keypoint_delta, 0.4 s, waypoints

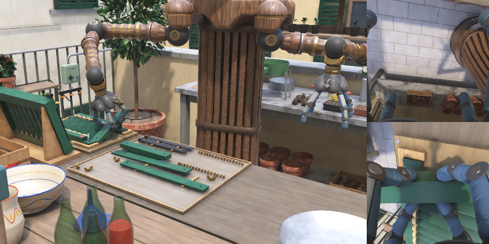R -354 639 1956, 19 92 34, -94 27 -20, 60, tips 0 -39 178, 37 -3 177, -3 40 177, -41 4 178. L 591 484 1584, 0 100 0, -95 0 -31, 195, tips 0 110 179, 110 0 179, 0 -110 179, -110 0 179. Base. Camera 728, 0 31 95, 100 -1 0

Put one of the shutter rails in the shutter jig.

R500489499485503497513495503t500511496i485506494m506486495r516493493 L500500500 B500500500
